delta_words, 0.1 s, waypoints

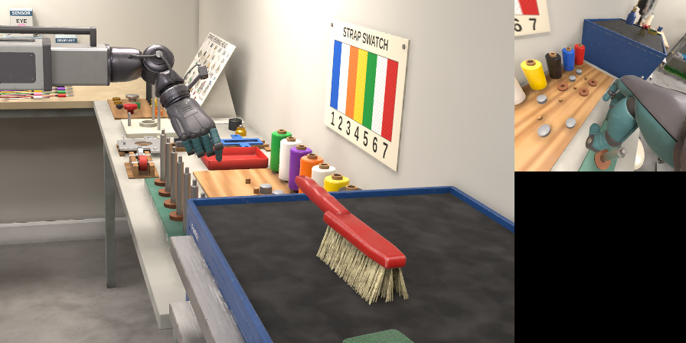R -74 428 1531, 34 93 16, 42 0 -91, 28, tips 16 15 108, 16 80 107, 7 36 87, -8 31 78, -18 32 70. Base. Camera 589, 1 28 96, 100 -4 0

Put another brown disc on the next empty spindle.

R right 93 down 28 near 17 ccw 6 close 1t500501500i500500500m500500500r500500500l500500501 B499500500
